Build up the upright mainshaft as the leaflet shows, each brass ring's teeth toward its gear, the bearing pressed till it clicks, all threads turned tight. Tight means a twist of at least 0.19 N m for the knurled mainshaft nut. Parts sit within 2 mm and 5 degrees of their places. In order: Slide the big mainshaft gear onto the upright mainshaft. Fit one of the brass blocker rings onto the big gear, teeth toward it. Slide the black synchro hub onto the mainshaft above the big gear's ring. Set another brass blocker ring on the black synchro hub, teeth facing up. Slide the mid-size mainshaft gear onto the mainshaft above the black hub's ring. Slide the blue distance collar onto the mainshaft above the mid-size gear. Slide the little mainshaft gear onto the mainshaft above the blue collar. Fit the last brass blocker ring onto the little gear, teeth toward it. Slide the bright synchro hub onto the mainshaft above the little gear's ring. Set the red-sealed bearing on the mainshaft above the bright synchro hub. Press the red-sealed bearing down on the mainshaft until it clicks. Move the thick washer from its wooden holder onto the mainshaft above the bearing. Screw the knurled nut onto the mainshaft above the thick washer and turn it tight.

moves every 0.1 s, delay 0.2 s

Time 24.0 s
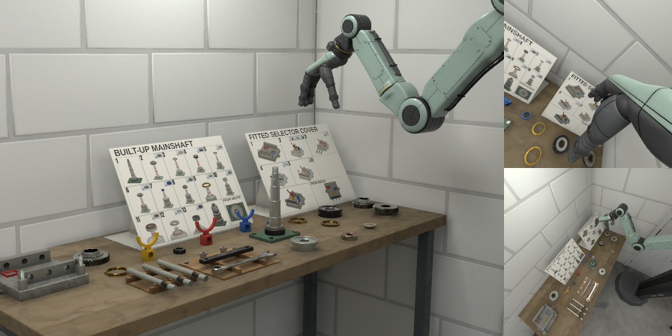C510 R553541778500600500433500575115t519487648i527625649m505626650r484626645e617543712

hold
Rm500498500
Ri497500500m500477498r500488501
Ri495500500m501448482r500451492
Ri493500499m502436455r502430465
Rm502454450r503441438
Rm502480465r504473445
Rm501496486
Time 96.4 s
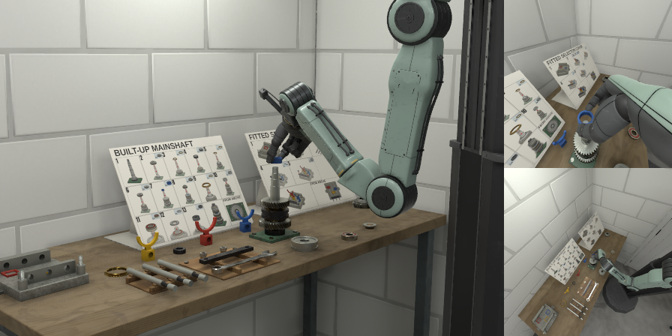C510 R519575727455582535562500579019t520529649i520582650m508554576r487552568e583584642

R499521500
R500528500
R500531499
R500526499t501507499i501494499r500500501
R501520500t501508498i501492498
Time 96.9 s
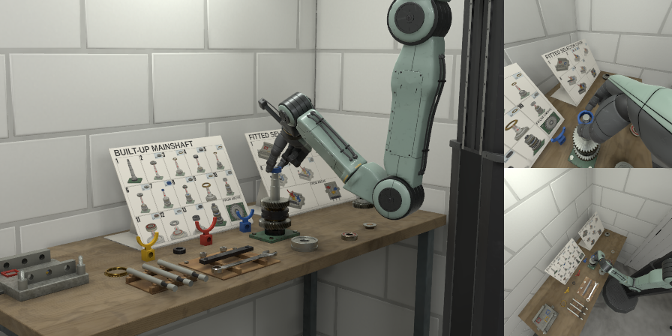C510 R518584727455582535562500579019t520529649i520582650m508554578r487551569e588585639

R501516500t501507499i501493499m500500499r500500499
R500515500t501505499i501495499r500500499
R500515500m500499500
R500516500m500500501r500500501
R500515500
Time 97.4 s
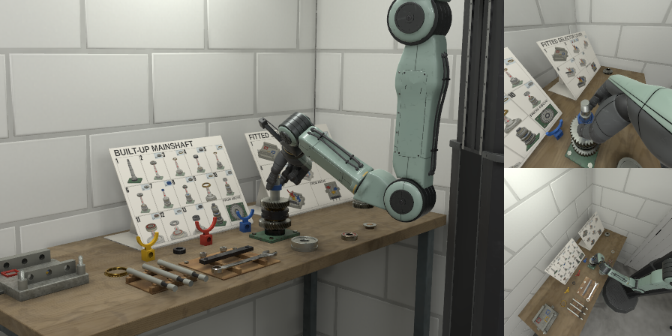C510 R518596727455582535562500579019t520529649i520582650m508554577r487551568e593585635

R500512500
R500506500
hold
hold
Rt501505499i500496499m500500501
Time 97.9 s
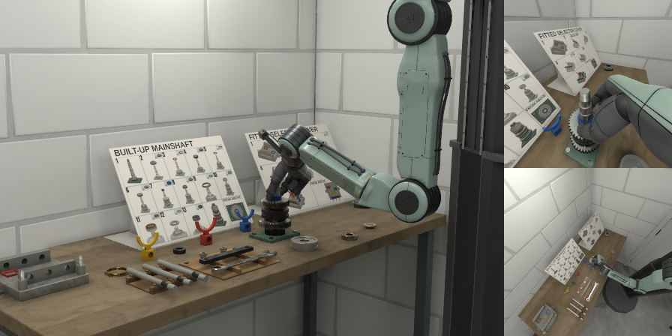C510 R518602727455582535562500579020t520529649i520582650m508554578r487551569e595585634

Rt500502500i500498500
R502498499t500499500i500501500m500500499
R504496497m500500499
R506494496t500499500i500501500
R509492496500501500500t500499500i500501500
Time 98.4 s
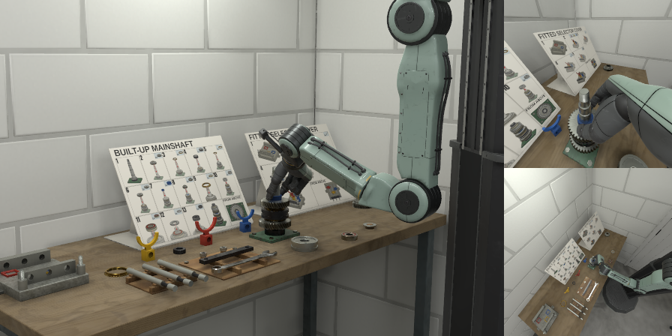C510 R519601726455582535562500579021t520528649i520583650m508554578r487551569e596585633

R518488497t500497500i500504500m500499504r500499503
R528485499500502500500t500494500i500507500m500499507r500498506
R538485510500503500500t500491500i500510500m500500507r500498507
R545488522500504500500t500489500i500511500m500500507r500499506
R544493531501504500500t500489500i500511500r500499504
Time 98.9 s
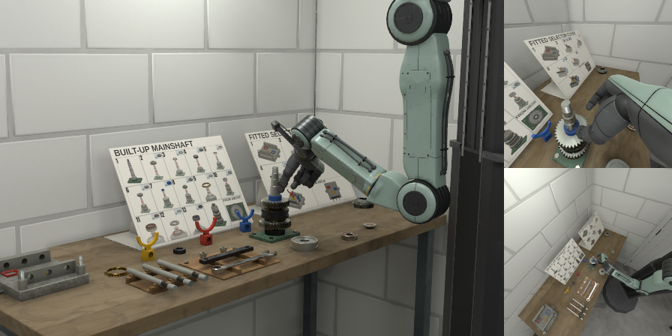C510 R530595726456582536564500577028t520524649i520588650m508553583r487549574e599585630

R540499536501504500500t500489500i500511500m500500503r500500503
R537503539500504500500t500489500i500511500m500500502
R537505543500504499500t500490500i500509500r500500501
R538507548501504499500
R538510551501505499500
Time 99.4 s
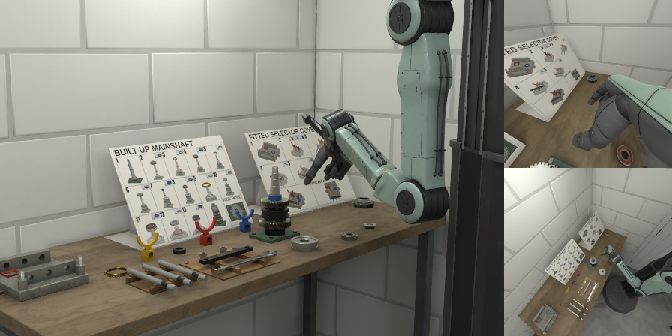C510 R553594744458582538568501573054t520507649i520606650m508553589r487549580e597585628

R538511553501505499500
R538512554501505500500
R538513554501505500500
R538514554501504499500
R537516554500504499500
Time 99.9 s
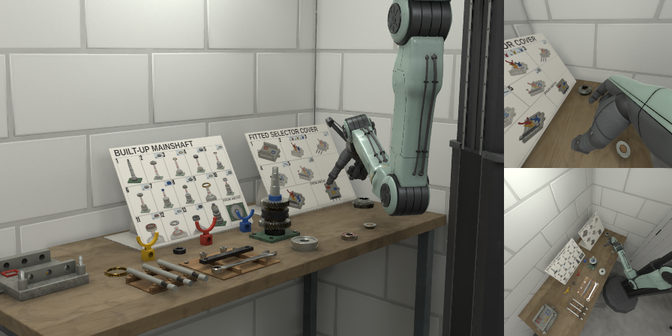C510 R574599773461582542574501568060t520502649i520610650m508553590r487548580e591584644

R536517554500505499500
R536517553501505499500
R534518548501504500500
R531517541501503500500
R524513530501503499500
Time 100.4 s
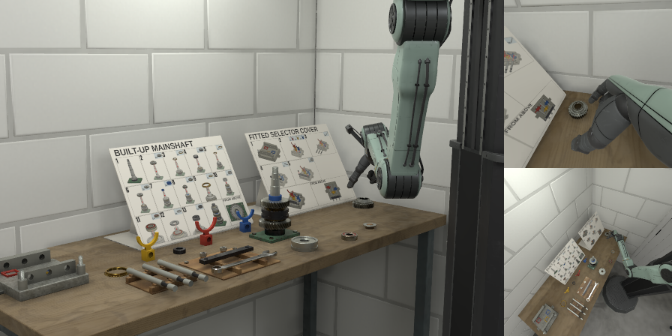C510 R597610804464582544578501562060t520502649i520610650m508553590r487548580e594578672

R515509519
R506505509
hold
hold
hold
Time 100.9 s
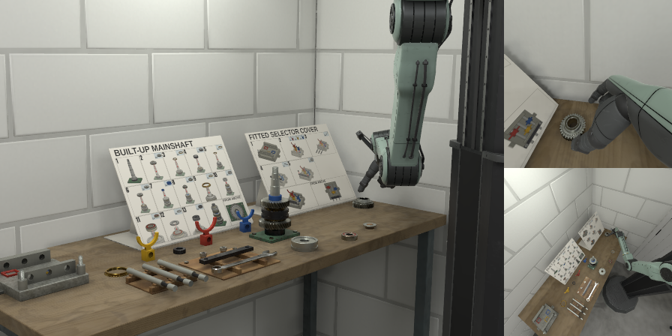C510 R604614814465582546580500560060t520502649i520610650m508553590r487548580e596574681

R496505504
R493511509
R489517514
R487521517
R490521513
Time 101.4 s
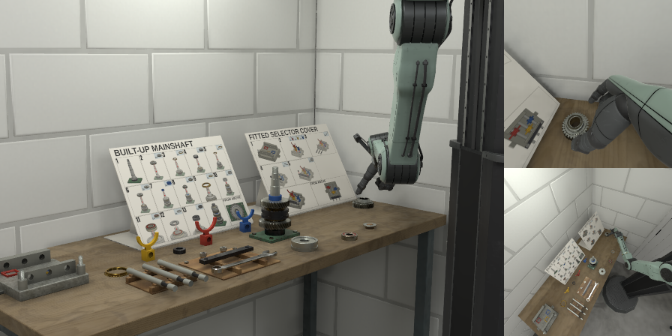C510 R602618817466582546580500560060t520502649i520610650m508553590r487548580e596573682

R495519507
R498517503
R499513501
R499508500
hold
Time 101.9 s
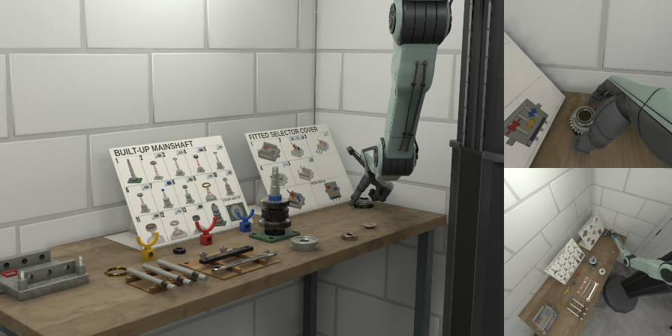C510 R599629822466582546580500560060t520502649i520610650m508553590r487548580e594569690

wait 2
Rt500503500i500497500
Rt500505500i500496500
Ri500496500
Rt500504500i500496500
Rt500504500i500496500
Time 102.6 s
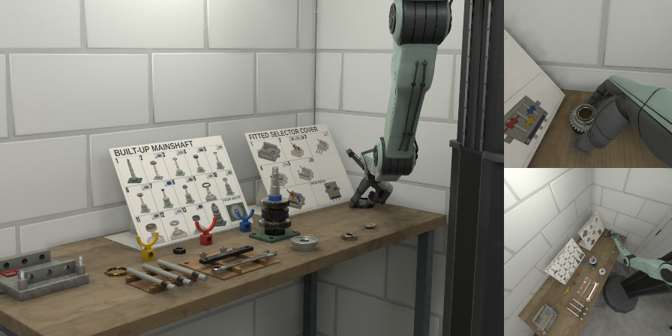C510 R598630822466582546580500560055t520505649i520607650m508553590r487548580e594569690

Rt499504500i499496500
Rt499504500i499496500
Rt500504500i500496500
Rt500504500i500501500
Rt500504500i500501500
Rt500502500i500497500
Rt500509500i501490500m500500497r500500497
Rt501515499i502484499m500499496r500500496
Rt501516499i502483499
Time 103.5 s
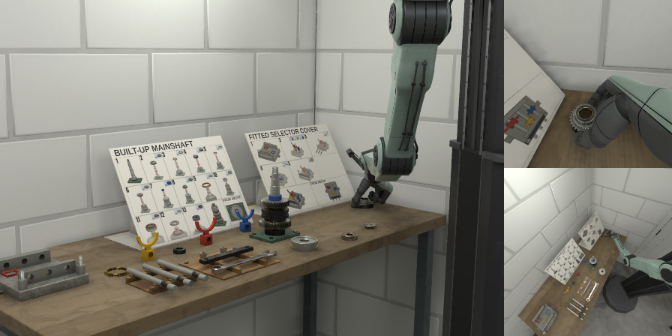C510 R598630822466582546580500560046t520512649i519602650m508553590r487548580e594569690

R499496498t500518498i501482498m500500496r500500496
R496489496500499500500m500500496
R492479491500496500500t501518498m500500496r500500497
R488468486501494500500t503518498m500500496r500501497
R484462479501493500500
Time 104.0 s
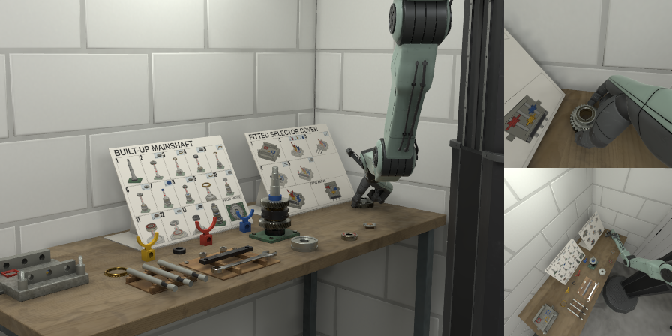C510 R598628821465582545580500561043t518514649i519600650m508552583r487549574e594570688

R480460474500491500500m500500496r500501497
R476461471500489500500
R472461467500487500500t503517499m500501497r500501497
R468461463500485501500
R466462460500485501500
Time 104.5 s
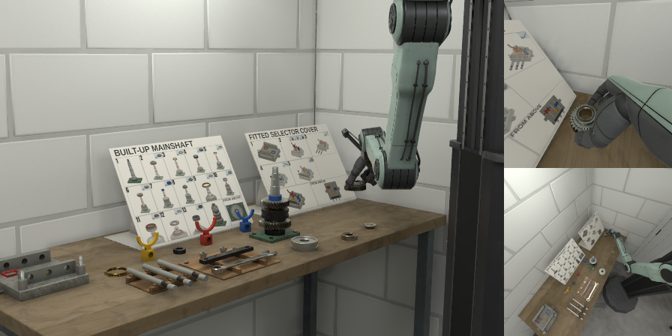C510 R586608807459582539568499573043t518514649i519600650m508552577r487550570e593577673

R466465459500485500500t502518498i502483499m500501499r500501499
R464467458499484501500
R464469457499483501500
R463471457500483501500
R463473456500483501500
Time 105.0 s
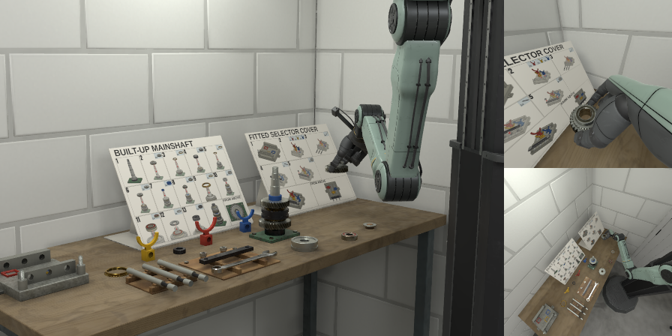C510 R566589784449582526545499589044t519514649i519600650m508554575r487551567e591581662

R462475455499483500500
R461477455499483500500
R460480454499483501500
R460483454499483501500
R460486453499482501500
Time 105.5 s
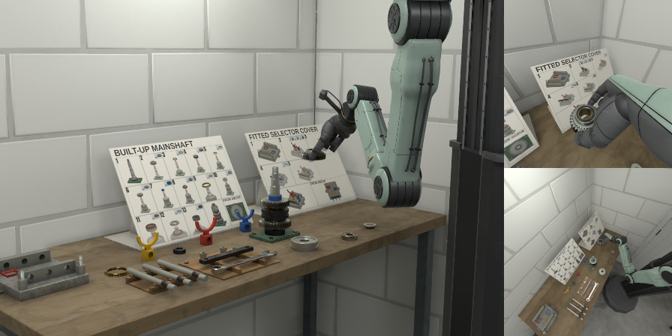C510 R545576759444583510516499599044t519514649i519600650m508554575r487551567e589583654

R460492454499483501500
R464499459499485501500
R469504465499488501500
R478507474499491501500
R487507484500494501500
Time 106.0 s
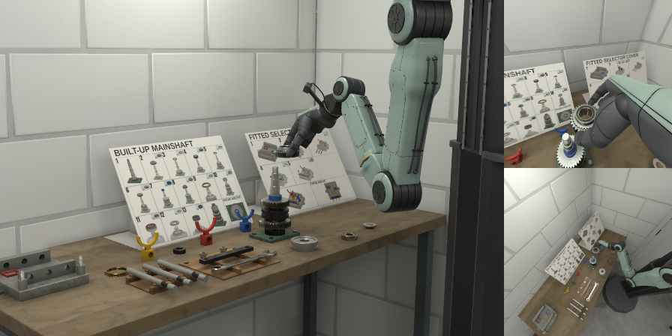C510 R524572734444582492486500599044t519514649i519600650m508554575r487551567e588584647

R494504493
hold
hold
R501500500
R501507499
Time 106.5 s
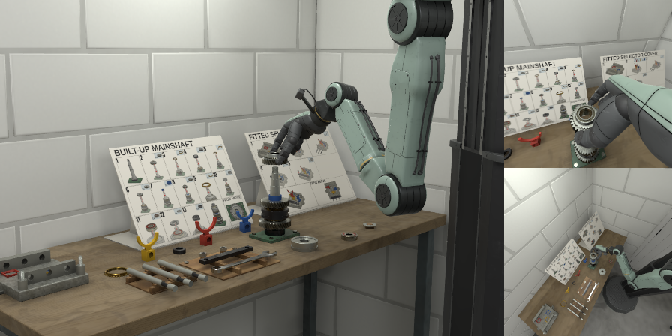C510 R518575728444582489480500598044t519514649i519600650m508554575r487551567e589584644

R501516499
R501526499
R501530500
R501527500
R501520500
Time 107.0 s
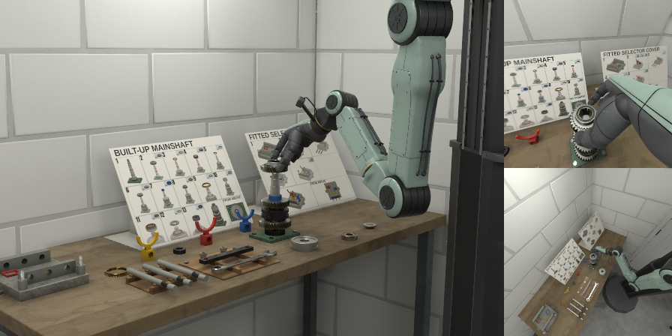C510 R518583727444582488479500598044t519514649i519600650m508554575r487551567e591585640

R501516499
R501514499
R501515500
R500512500
R501506500
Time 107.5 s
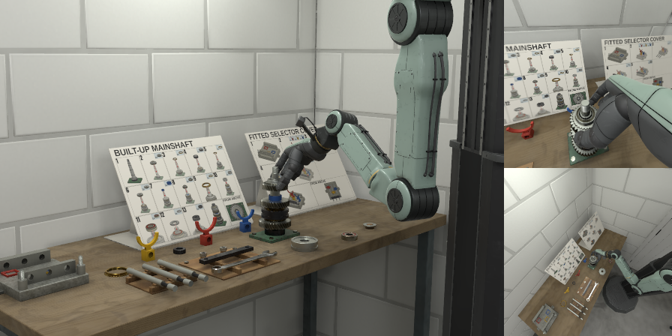C510 R519596727444582488479500598044t519514649i519600650m508554575r487551567e594585633

R501501500
hold
hold
R500500500t503516499i502485499
Rt503507501i501495501m500500502r500500501
Rt501492502i500511502m500499506r500499504
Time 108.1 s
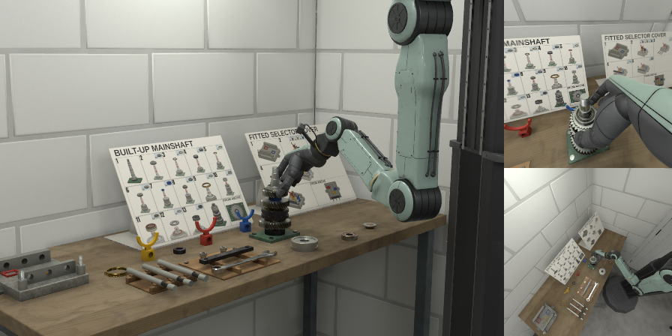C510 R519598727444582488480500598044t519513649i519600650m508554575r487551567e595585632

Rt500483501i500518500m500501508r500499506
Rt499477498i500522497m500499511r500499506
Rt499481497i500515497m500499509r500499507
Rr500499506
Rt500496499r500499505
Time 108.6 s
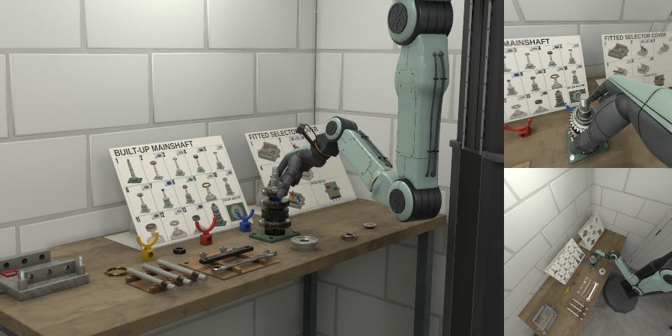C510 R519598728444582488480500598074t520494649i519620650m508553586r487550574e595585632

hold
R502495500t500504501i500497501r500499501
R506486501500499500500t500508501i500493501
R511472502500496499500t500510501i500491501
R514458501500494499500t500510500i500490500
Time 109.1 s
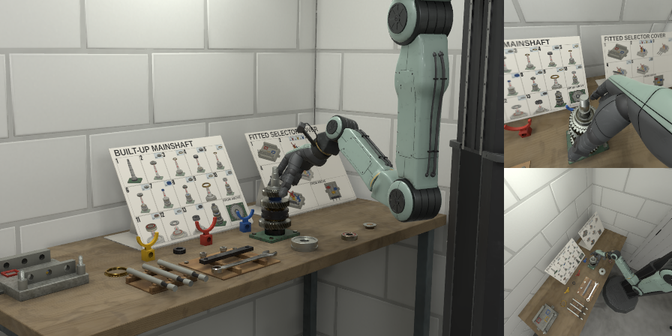C510 R520596728444582488479500598076t519491649i519620650m508552590r487548580e594585633

R507450496500490499500t500510500i500491500
R492447488500483498500t500510500i500490500
R473458478500479498500t500510499i500490496
R455479470501478498500t500510495i500489491
R444499466501479498500t501511487i500494492
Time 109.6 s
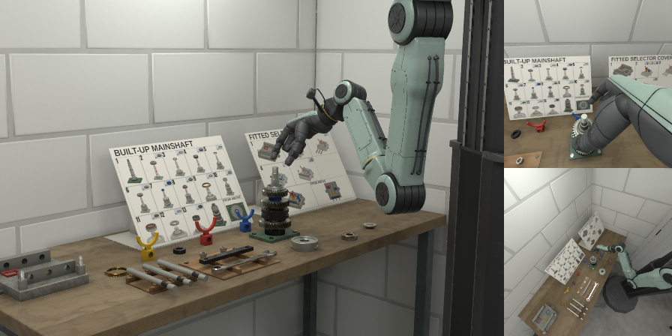C510 R519571722450583476457500590051t519507649i519603649m508552590r487548580e587583651

R441510466500481498500t501506491i501496492
R441516467500482499500t500501496i501497494
R442521468501484500500t500502496i501498497
R443524469501485500500t501503494i501498495
R444526468501485500500t500501497i500500499
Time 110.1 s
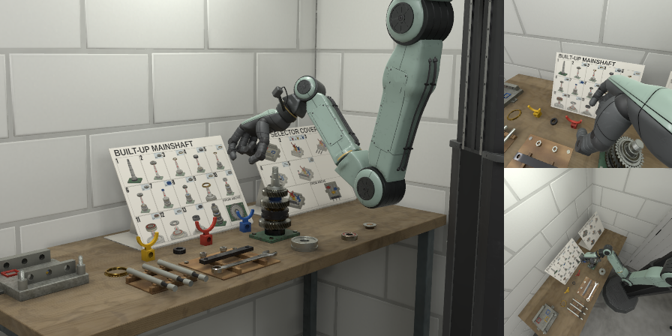C510 R491575706464586463430501571037t520517639i520593637m508552590r487548580e579582655

R444527468501486500500t500500499
R445528468501487500500
R446529468501487500500
R446531468502486500500
R448532468502487501500
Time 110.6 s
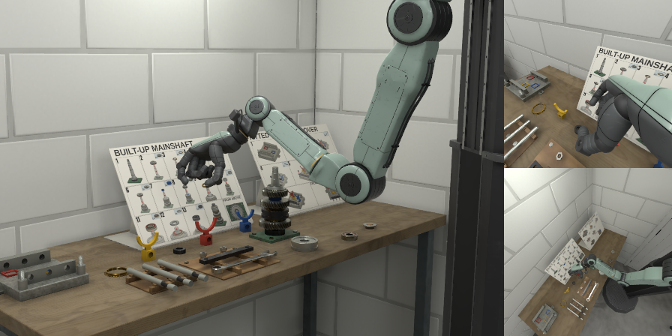C510 R461590688476587456413501550034t521520634i521593636m508552590r487548580e567579656

R452531468501488501500
R456530469501488501500
R460529471502489501500
R463528472502490501500
R468528472501491501500
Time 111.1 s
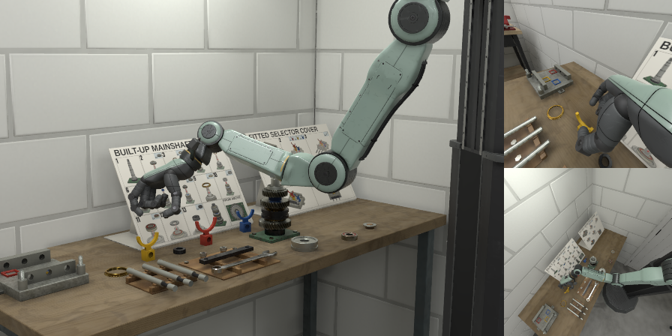C510 R433609670489588454403501524034t521520634i521593636m508552590r487548580e546571657

R473528472501491500500
R479525474502491500500
R486520479502493501500
R493515485501496501500
R498508492
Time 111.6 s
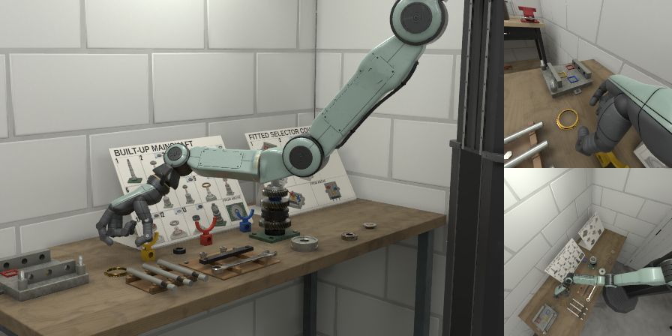C510 R420621657497589454400501508034t521520634i521593636m508552590r487548580e534563657

hold
hold
R500503494t500499502i500501502
R499507487t499496507i499504506
R499512483
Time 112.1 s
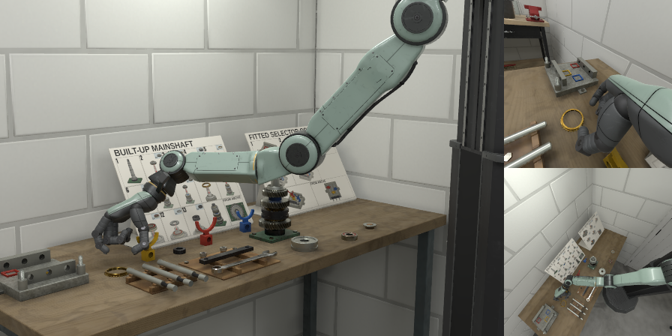C510 R419624654498589455400500506034t521519634i521593636m508552590r487548580e531561656

R499515482
R500516486
R500513493
R500507498
hold
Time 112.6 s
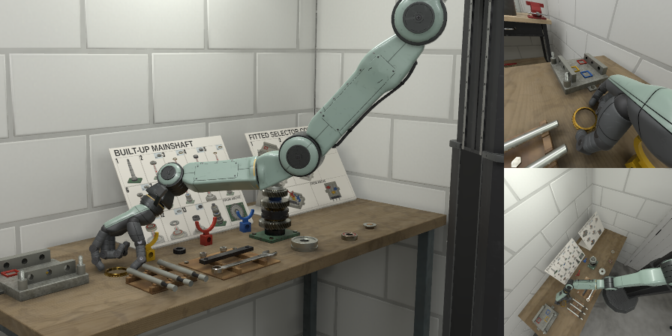C510 R418631646498589455400500506040t520515641i520597642m508552590r487548580e531561652

R501506498t498500500i500499500
hold
Rt499502497i500498497
R501508497t500505492i501495492
R501509497t500505492i501495492
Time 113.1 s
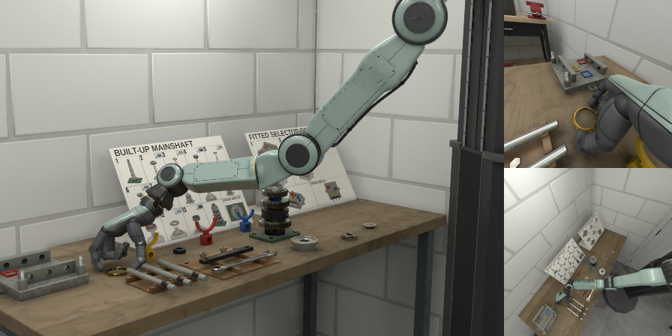C510 R418632646498589455400500506040t521516640i520597641m508552590r487548580e530561652

R500507498t501505491i502495492
Rt500505495i501495496
Rt499501501i500498500
Rt499505502i501492500m500500497r500500498
R500500500t499510501i501488499m500499496r500500496
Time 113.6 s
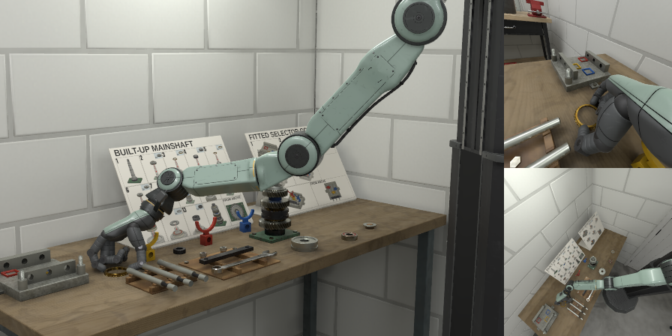C510 R419634645498589455400500506033t522521631i521593632m508552590r487548580e530561652

R500497500t500512499i502487497e499495500
R500491499t500512497i502487496m500500496r500500496e500489500
R500483499t501513496m500500496r500500497e500483500
R501476500t500513496m500500496r500500497e501480500
R501471501m500500496r500501497e502480500
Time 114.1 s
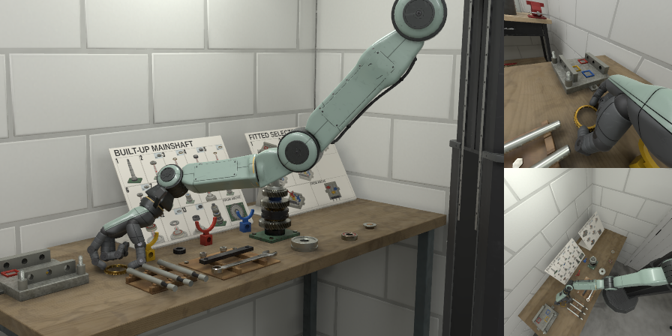C510 R418631645498589455400500506032t522520633i521592633m508552584r487548575e530559652

R500475500e501480500
R500480500m500500496r500501497e499479501
R500481500e499478501
R500478500m500501497r500501497e499478501
R500478500e499478501
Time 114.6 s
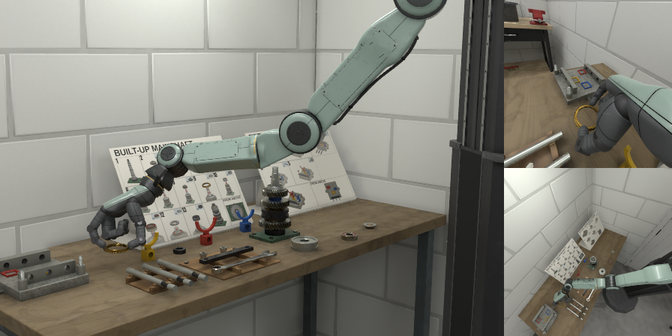C510 R419616645498589455400500506032t521520633i521592633m508552578r487549570e531545652

R500479500e499479501
R500482500m500501499r500502499e499479501
R500488500e498480501
hold
hold
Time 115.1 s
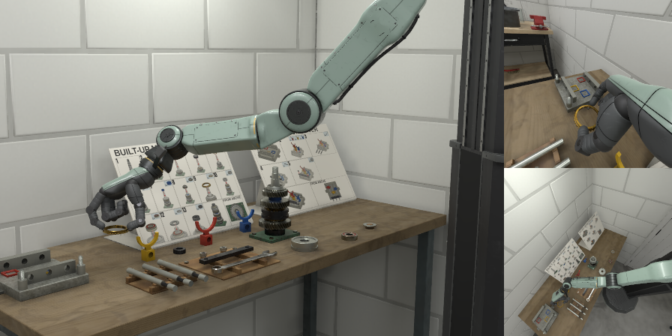C510 R419606645498589455400500506033t521520633i521592633m508554576r487552567e530533652

hold
hold
hold
R506497505
R514495511
R524494520
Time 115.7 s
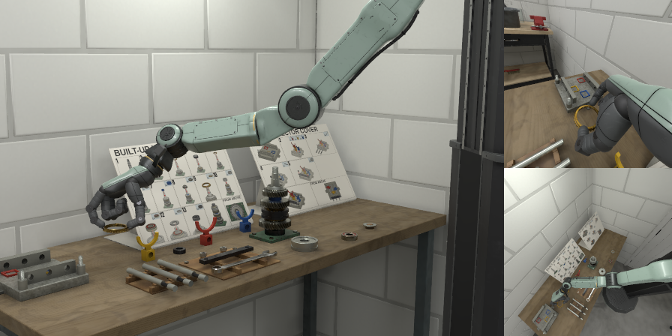C510 R419606646498589455400500506033t521520633i521592633m508554576r487552567e531534652

R533491527
R541489534
R546487539499501500500
R548486540
R549486540
